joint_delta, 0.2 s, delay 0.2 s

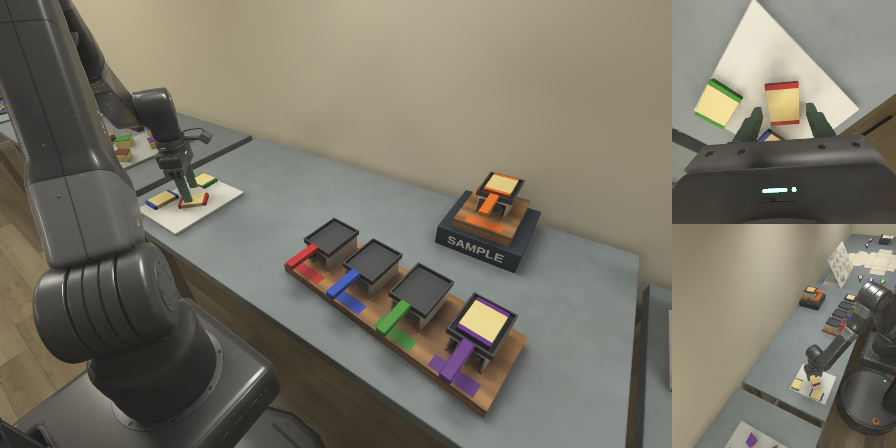R joints -59 44 87 0 50 104, 374 398 51, 0 -1 -100, -70 -71 0, 63. Torso joints 500. Base. Camera 26 -385 512, 60 50 -62, 60 -80 -5

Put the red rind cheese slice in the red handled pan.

R502518506506472499496 B500500500
